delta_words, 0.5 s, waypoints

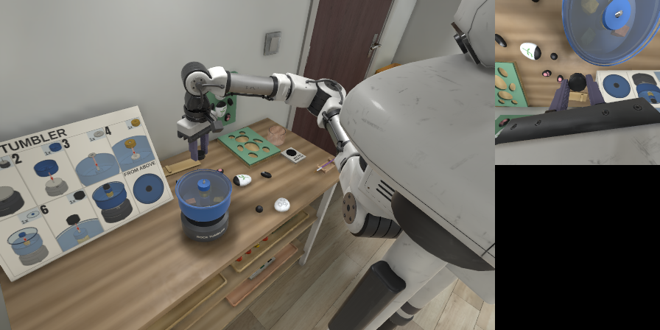R -103 481 631, 0 100 1, -57 0 -82, 31. Base. Camera 671, 5 63 77, 100 -8 0

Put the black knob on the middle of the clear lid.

R right 24 up 34 near 95 ccw 43 close 31
